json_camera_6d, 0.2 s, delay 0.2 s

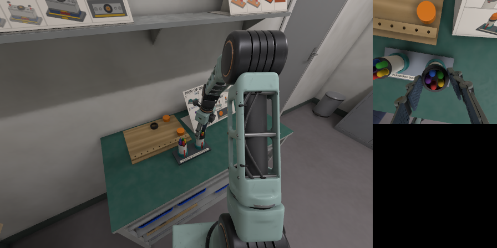R 84 52 816, -8 68 73, 60 -55 58, 55. Base. Camera 736, 0 -72 -69
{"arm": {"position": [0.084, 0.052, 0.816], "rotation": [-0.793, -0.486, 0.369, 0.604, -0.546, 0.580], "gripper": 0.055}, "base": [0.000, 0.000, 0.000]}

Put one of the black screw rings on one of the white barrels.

{"arm": {"position": [0.083, 0.054, 0.819], "rotation": [-0.237, -0.734, 0.636, 0.971, -0.161, 0.177], "gripper": 0.046}, "base": [0.000, 0.000, 0.000]}
